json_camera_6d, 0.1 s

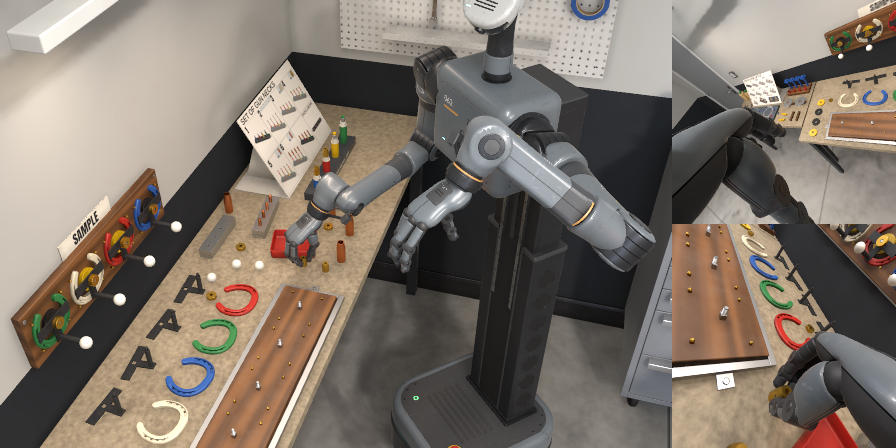R -90 98 2113, 3 78 63, -89 30 -33, 11, tips 17 32 123, 25 60 125, 6 59 125, -13 40 59. L 158 37 1366, 3 78 63, 90 -30 33, 96, tips 17 13 122, 29 -106 123, 6 -107 125, -18 -107 121. Base. Camera 2318, -3 -78 -63
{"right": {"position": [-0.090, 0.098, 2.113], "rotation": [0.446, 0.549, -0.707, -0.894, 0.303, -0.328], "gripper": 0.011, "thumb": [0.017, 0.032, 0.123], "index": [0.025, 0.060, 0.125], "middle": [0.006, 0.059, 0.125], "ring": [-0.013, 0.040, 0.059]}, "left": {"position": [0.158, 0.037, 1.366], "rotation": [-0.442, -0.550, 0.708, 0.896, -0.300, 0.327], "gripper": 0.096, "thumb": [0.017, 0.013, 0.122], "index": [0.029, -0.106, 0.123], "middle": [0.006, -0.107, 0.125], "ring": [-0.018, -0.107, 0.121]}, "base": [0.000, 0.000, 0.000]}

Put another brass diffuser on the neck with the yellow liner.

{"right": {"position": [-0.085, 0.056, 2.126], "rotation": [0.358, 0.575, -0.736, -0.933, 0.250, -0.259], "gripper": 0.000, "thumb": [0.018, 0.043, 0.120], "index": [0.025, 0.054, 0.123], "middle": [0.006, 0.052, 0.122], "ring": [-0.013, 0.041, 0.057]}, "left": {"position": [0.159, 0.036, 1.366], "rotation": [-0.442, -0.550, 0.708, 0.896, -0.299, 0.327], "gripper": 0.096, "thumb": [0.017, 0.013, 0.122], "index": [0.029, -0.106, 0.123], "middle": [0.006, -0.107, 0.125], "ring": [-0.018, -0.107, 0.121]}, "base": [0.000, 0.000, 0.000]}
